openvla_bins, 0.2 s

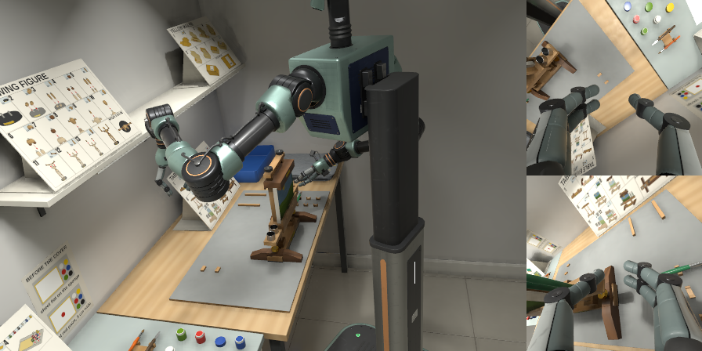R 156 25 1892, -80 56 21, 35 15 92, 26, tips 0 -22 145, 12 21 147, -12 21 147. L -269 40 1366, 14 90 42, -87 32 -38, 41, tips 0 29 145, 12 -29 147, -12 -28 146. Base. Camera 992, -15 -89 -42

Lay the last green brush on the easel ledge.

127 129 133 120 155 121 53 128 128 128 128 128 128 128 128 128 128 128 128 128 128 128 83 128 128 128 128 128 128 128 128 128 128 128 128
